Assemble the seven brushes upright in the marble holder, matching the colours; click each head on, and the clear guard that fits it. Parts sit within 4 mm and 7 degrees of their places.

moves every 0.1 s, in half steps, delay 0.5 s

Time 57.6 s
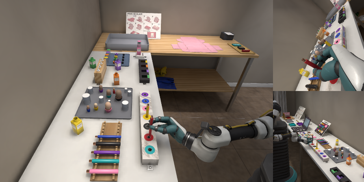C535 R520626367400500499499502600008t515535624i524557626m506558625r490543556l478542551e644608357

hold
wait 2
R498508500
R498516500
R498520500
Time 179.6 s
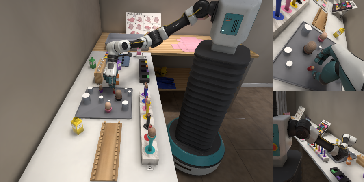C535 R470638462500600499488499401025t515527624i523566626m506567625r490540566l479539560e536587533

R504508501
hold
hold
hold
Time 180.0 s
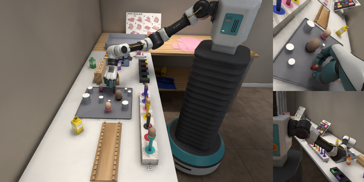C535 R470646462500600500487500401025t515527624i523567626m506567625r490540566l479539560e537591529

hold
Rt500504500i500495500m500495500
hold
Rt500504500i500494500m500495500
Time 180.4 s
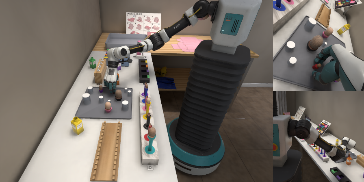C535 R470648462500600500488500401025t515527624i523567626m506567625r490540566l479539560e538591528

Rt500503500i500494500m500495500
Rt500503500i500494500m500495500
Rt500503501i500494500m500495500
Rt500501501i500494500m500495500
Rt500503499i500498499m500498499
Rt501510496i499496497m500497497r500500498l500500498
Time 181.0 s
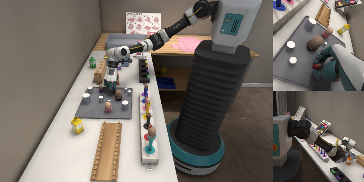C535 R470648462500600500488500401015t515531624i523561626m506561625r490540566l479539560e538591528

Rt502517494i498494497m499494496r500500497l501500497
R502494500t502517494i498493497m499493496r500500497
R502482500i498492497m499492497r500500497l501501497
R502464498r500500497
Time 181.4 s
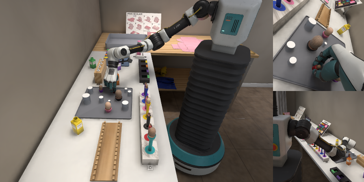C535 R470648462500600500488500401009t515531625i524555626m506556626r490540566l479539560e538591528

R501446494502502500500r500500497l500500498
R501432484502506500500t501515495r500500497l500500498
R506422461502510498500
R516422436502512498500r500501497l500501498
